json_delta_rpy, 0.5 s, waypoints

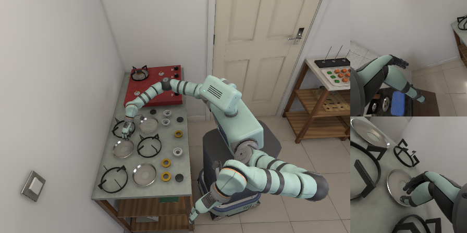R 666 -258 53, 9 9 -99, 70 70 12, 13, tips 13 26 104, 20 52 106, 5 52 105. L 400 428 384, 0 0 -100, -97 -25 0, 81, tips 13 10 103, 18 -89 104, 3 -90 105. Base. Camera 488 643 1118, -12 -67 -73, -96 27 -9

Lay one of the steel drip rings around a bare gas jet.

{"right": {"position": {"x": 0.9, "y": -2.1, "z": -25.7}, "rotation": {"roll": -0.1, "pitch": -0.3, "yaw": -0.2}, "grip": 0.17, "thumb": {"thumb_x": 0.0, "thumb_y": -0.3, "thumb_z": 0.1}, "index": {"index_x": 0.2, "index_y": 0.2, "index_z": 0.2}, "middle": {"middle_x": 0.0, "middle_y": 0.2, "middle_z": 0.1}}, "left": {"position": {"x": -0.2, "y": -0.2, "z": 0.1}}, "base": {"forward": 0.0, "left": -0.1, "turn_left": 0.0}}
